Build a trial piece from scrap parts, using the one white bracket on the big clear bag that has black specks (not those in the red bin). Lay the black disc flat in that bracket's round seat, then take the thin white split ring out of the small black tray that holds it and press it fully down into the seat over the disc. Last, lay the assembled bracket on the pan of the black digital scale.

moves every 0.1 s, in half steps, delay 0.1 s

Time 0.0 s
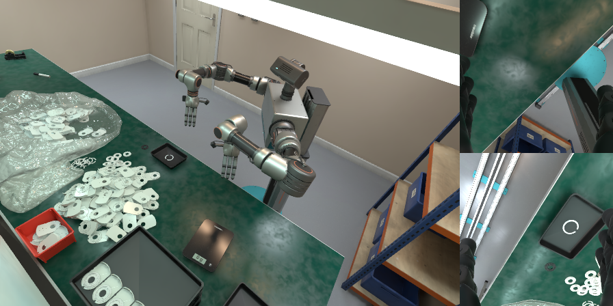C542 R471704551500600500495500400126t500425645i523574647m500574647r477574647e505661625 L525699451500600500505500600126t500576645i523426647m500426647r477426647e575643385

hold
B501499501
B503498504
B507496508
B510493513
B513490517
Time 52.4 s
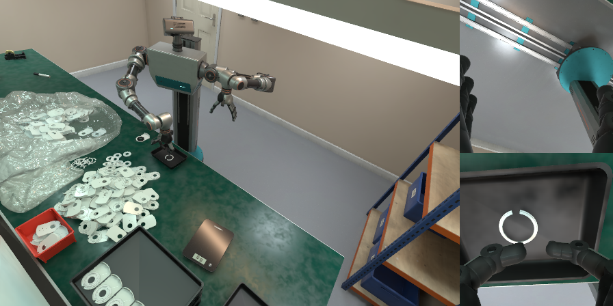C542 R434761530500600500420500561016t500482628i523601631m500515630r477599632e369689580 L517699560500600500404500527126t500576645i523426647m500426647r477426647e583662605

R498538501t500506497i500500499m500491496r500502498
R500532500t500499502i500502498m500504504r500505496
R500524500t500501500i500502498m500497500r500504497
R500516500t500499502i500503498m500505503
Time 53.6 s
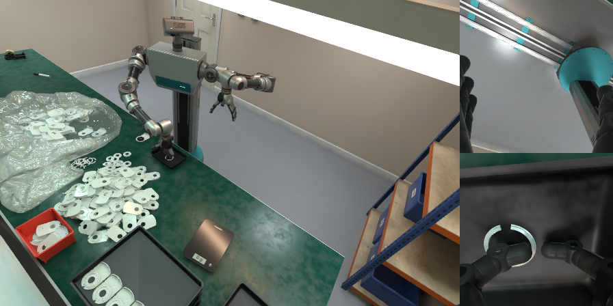C542 R434770531500600500421500561004t500488629i523603629m500510630r477603629e370693581 L517699560500600500404500527126t500576645i523426647m500426647r477426647e583662605

Rt500504500m500495500
Rm500495500
Rt500504500
R500490500t500500499i500499501m500498498r500499501
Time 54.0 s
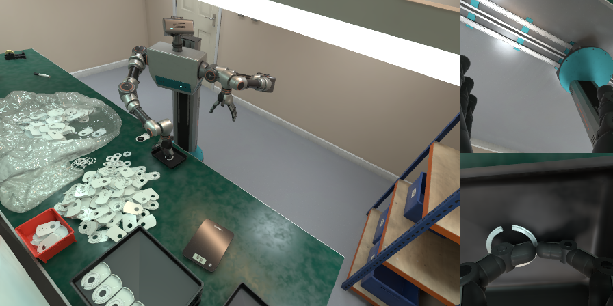C542 R434770531500600500421500561000t500490629i523603629m500507631r477603629e370693581 L517699560500600500404500527126t500576645i523426647m500426647r477426647e583662605

R500478500t500501498i500495504m500497497r500495504
R500464500t500502498i500494505m500495497r500494505
R500454500i500494505r500494505
R500450500i500494504m500496499r500495504
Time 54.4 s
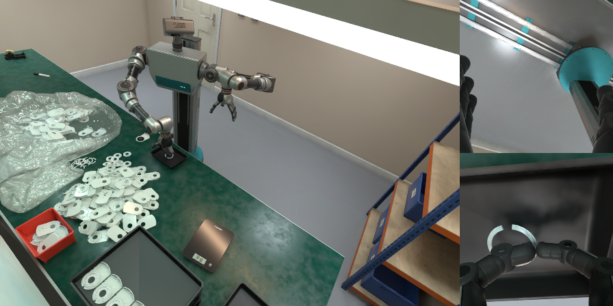C542 R434763531500600500421500561000t500490629i523597633m500507631r477598633e369689580 L517699560500600500404500527126t500576645i523426647m500426647r477426647e583662605

R500452500i500494504r500494504
R500470500
hold
hold
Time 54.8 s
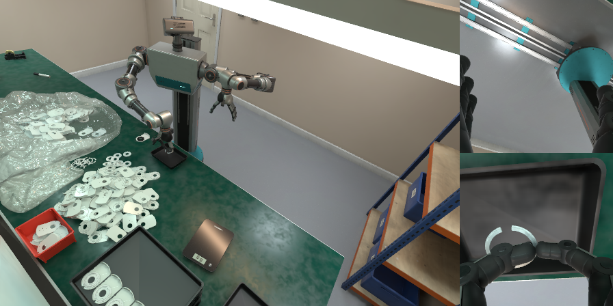C542 R434756531500600500421500561000t500490629i523592637m500507631r477592637e368686579 L517699560500600500404500527126t500576645i523426647m500426647r477426647e583662605

hold
R477500513
R453498528t500502499
R436498539i500501500r500501500
R426498547m500497498
